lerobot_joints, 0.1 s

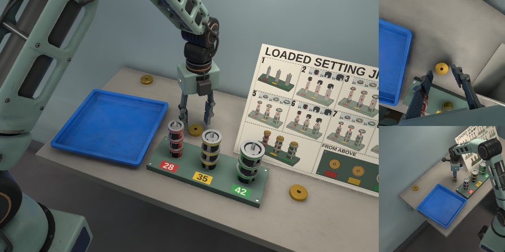R joints 32 40 9 96 -8 44 -52, 505 -227 50, 1 -1 -100, 54 -84 1, 57. Torso joints 347. Base. Camera -133 -333 653, 70 14 -70, 22 -98 2
{"j1.pos": 31.7, "j2.pos": 39.9, "j3.pos": 8.5, "j4.pos": 96.2, "j5.pos": -8.2, "j6.pos": 44.0, "j7.pos": -51.6, "grip.pos": 41, "t1.pos": 346.6, "forward.pos": 0.0, "left.pos": 0.0, "turn_left.pos": 0.0}

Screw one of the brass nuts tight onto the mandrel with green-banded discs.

{"j1.pos": 31.6, "j2.pos": 40.5, "j3.pos": 8.4, "j4.pos": 96.3, "j5.pos": -8.3, "j6.pos": 43.4, "j7.pos": -51.5, "grip.pos": 41, "t1.pos": 346.5, "forward.pos": 0.0, "left.pos": 0.0, "turn_left.pos": 0.0}
